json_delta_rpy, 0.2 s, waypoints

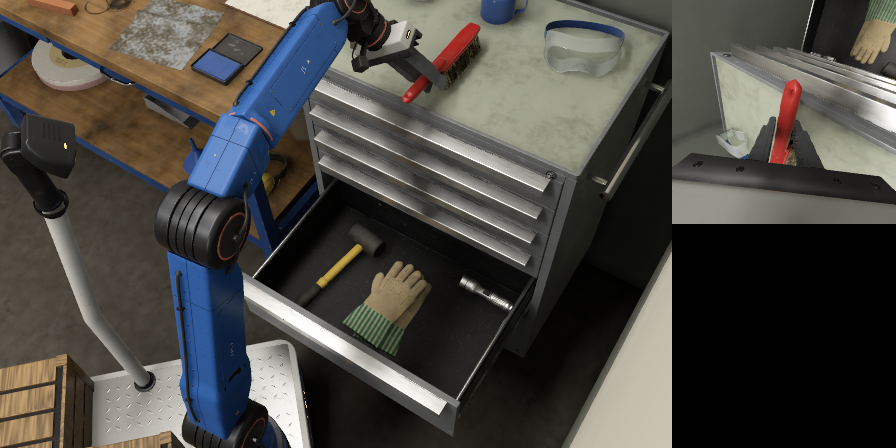R 835 397 1009, 62 -14 -77, -60 54 -59, 30. Camera 548 -637 2080, 2 57 -82, 98 -17 -9

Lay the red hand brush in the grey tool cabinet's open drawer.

{"arm": {"position": {"x": -5.5, "y": -4.7, "z": 22.7}, "rotation": {"roll": 0.3, "pitch": -0.3, "yaw": 0.0}, "grip": 0.00}}
